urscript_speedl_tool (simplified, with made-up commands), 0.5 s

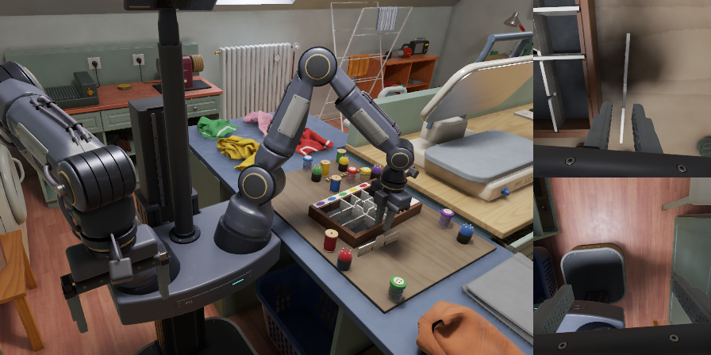R -195 461 401, 0 100 0, -84 0 -55, 110. L 365 644 886, 0 100 1, 50 1 -87, 22. Base. Camera 1598, 2 50 87, 100 -4 0

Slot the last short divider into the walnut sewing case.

right: speedl(in_tool([0.000, 0.000, 0.000, 0.00, 0.00, 0.00]), a=5)
right: rq_move(0)
left: speedl(in_tool([-0.002, 0.004, 0.021, 0.00, 0.00, -0.03]), a=5)
left: rq_move(205)
set_base([0.000, 0.000, 0.000])
